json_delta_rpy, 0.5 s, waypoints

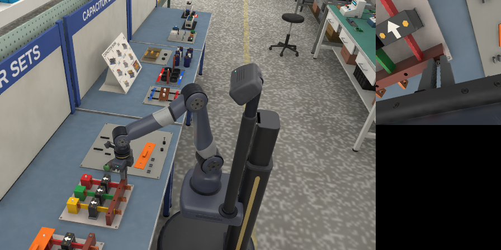R 432 162 883, -1 -1 -100, -14 -99 1, 10. Base. Camera 86 1188 1945, 6 -81 -58, -99 -13 8

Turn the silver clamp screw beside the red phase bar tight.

{"arm": {"position": {"x": -0.2, "y": -0.5, "z": 0.4}, "rotation": {"roll": -0.5, "pitch": -0.8, "yaw": -63.4}, "grip": 0.00}}
